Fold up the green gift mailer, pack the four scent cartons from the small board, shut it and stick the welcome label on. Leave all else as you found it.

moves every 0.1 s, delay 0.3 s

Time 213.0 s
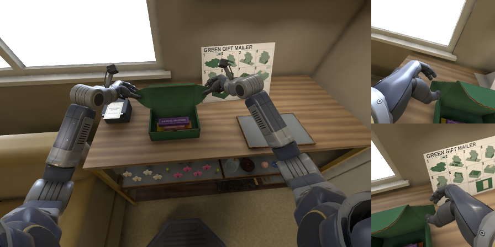C550 R523604388433570526537500593038t515520624i523573625m506574626r490540566l479540559e585607291 L445604380560569540556500417038t515480624i523426625m506427625r490460566l478461560e406610273 E497550

hold
R500500499
L499499499
R500499498
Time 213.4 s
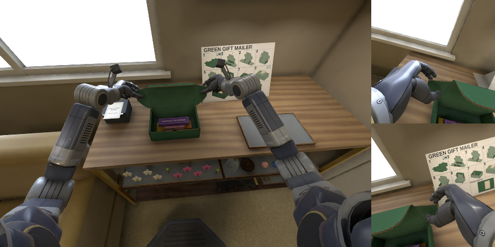C550 R521604388433569527537499593038t515520624i523573625m506574626r490540566l479540559e584607291 L447604380560569540556500417038t515480624i523426625m506427625r490460566l478461560e406610274 E497550

L499498499
R501499499
hold
L500500499
Rt500505500i500496500m500494499 Lt500495500i500505500m500504500
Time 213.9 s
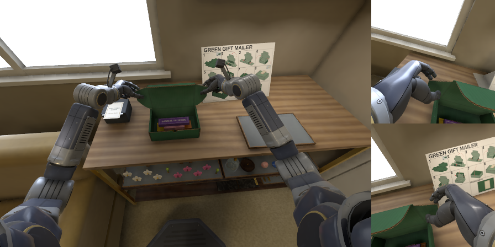C550 R521604388433569527537499593038t515520624i523573625m506574626r490540566l479540559e584607291 L446604380560569540556500417038t515480624i523426625m506427625r490460566l478461560e406610274 E497550

hold
Rt500505500i500496500m500494500 Lt500495500i500505500m500504500
Rt500505500i500496500m500496500 Lt500496500i500505500m500504500
Rt500504500i500496500m500495500 Lt500496500i500505500m500504500
Rt500504500i500496500m500495500 Lt500496500i500505500m500504500
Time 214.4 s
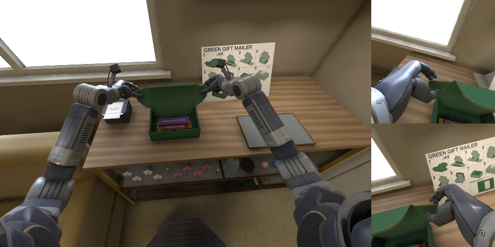C550 R521604388433569527537499593029t515525624i523569625m506568625r490540566l479540559e584607291 L446604380560569540556500417030t515476624i523431625m506431625r490460566l478461560e406610274 E497550

Rt500504500i500496500m500495500 Lt500496500i500505500m500504500
Rt500504500i500496500m500495500 Lt500496500i500505500m500504501
Rt500505500i500496500m500495500 Lt500496500i500506500m500504500
Rt500505500i500496500m500495500 Lt500496500i500506500m500505500
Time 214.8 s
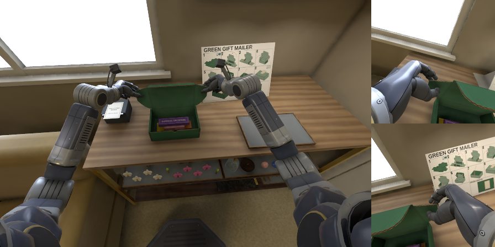C550 R521604388433569527537499593019t515530624i523565625m506562625r490540566l479540559e584607291 L446604380560569540556500417020t515471624i523437626m506435625r490460566l478461560e406610274 E497550

Rt500505500i500496500m500495500 Lt500496500i500506500m500505500
Rt500505500i500495500m500495500 Lt500496500i500506500m500505500
Rt500500499i500495500m500500499 Lt500495500i500505500m500505500
Rt500500499i500495500 Lt500495500m500500499
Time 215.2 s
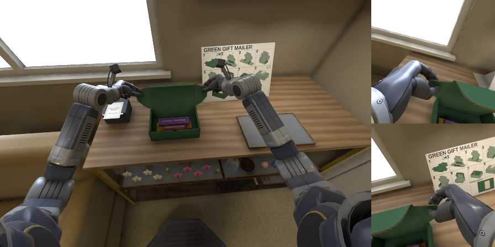C550 R521604388433569527537499593008t515535625i524560625m506557626r490540566l479540559e584607291 L446604380560569540556500417009t515466624i524444626m506441625r490460566l478461560e406610273 E497550

Ri500495500m500500499 Lt500497499i500503499m500502499
Rt500504499i500499499m500497499 Lt501492497i499505498m500505498r500499498l501500498
Rt501510497i499498498m500494498r500500498l500500498 Lt501487495i498507497m500508497r500500497
Rt502515496i499497498m499492497r500500497 Lt502486495m499508496r500500497l501499497
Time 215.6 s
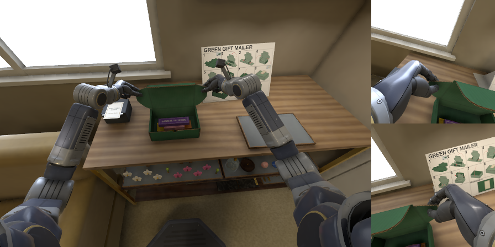C550 R521604388433569527537499593005t515535624i524554626m506557625r490540566l479540559e584607291 L446604380560569540556500417003t515463625i524448626m506443626r490460566l478461560e406610274 E497550

Rt502514496l501500497 Lt502486495i498507497m499508496r500500497
Ri499497499m499492496r500500497 Lr500500497l501500498
Ri499496498m500491496r500500497l501501498 Lr500500497l500500498
Rl500500498 Lr500500497l500500498
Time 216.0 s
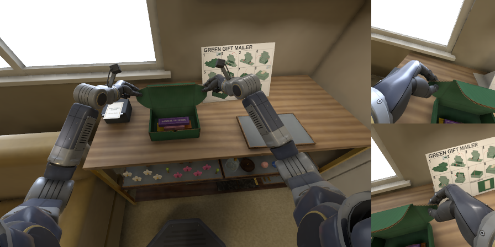C550 R521604388433569527537499593000t515539624i523552624m506556625r490540563l478540558e584607291 L447604380560569540555500417000t515462624i524450625m506445625r490460563l479461557e406610273 E497550

Rm499491496r500500497l500500498
Lr500499497l500499498
R500499496500504500500r500501497l500501498 L501499496500496500500
R500499491500510500500 L502499491500489501500
R499500486500514500500 L504499487500486501500r499499499l500499498
R497500484500515500500r500501499l500501498 L507499485500485500500
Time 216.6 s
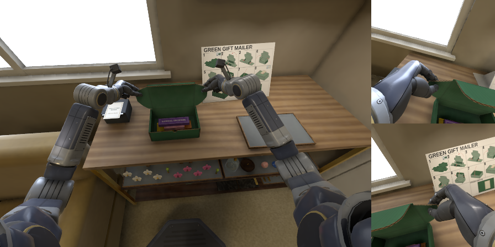C550 R521604388433569527537499593000t515539624i523551624m506555625r490540559l479540554e584607291 L446604380560569540556500417000t515462624i524450625m506445625r491460558l479460553e406610274 E497550

R494499483500514500500 L510500485500486500500
R489500483500512500500e489504502 L514500486500488500500i498506498r500499499
R485500484500511500500r500501499 L518500487500490500500
R482501484500509500500 L521500488500491500500
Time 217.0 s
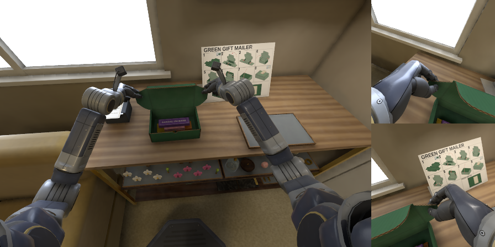C550 R521604384439569539553499585000t514539624i523551624m506556626r490541557l478541552e581611289 L447604376551569551570500429000t514462624i524451625m506444625r490458557l478459551e410613273 E497550

R479501486500508500500t503509497i498493498r500501499 L523501490500492500500t505490497i497511496m499509496r500499500e511499511
R478502489500508500500 L524502493500492500500m500506498e511497514
R479502492500507500500m500495498 L523502496500493500500
R481503495499505500500t500511496i499492497m500497499 L521502499499496501500t500487495i496513495m500500501
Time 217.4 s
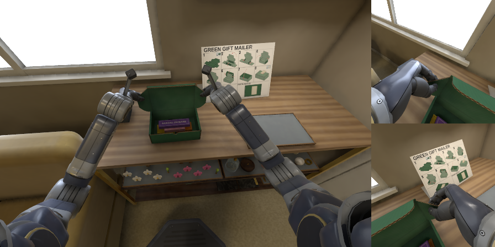C550 R518603378448569549568499574000t515541623i524554625m506554625r490542556l478542551e576613290 L452603371541569559582501443000t514459623i525447627m506446625r490458556l478459551e415616274 E497550

R484505493500502499500 L519505496500499501500
R489509487501499498500t497511495i499490496m500497498 L516509490501502502500
R492514482501497497500t495511496 L514513485501503503500t497489496i496517494m500502499
R493518481501496497500e504510485 L513517483500504504500
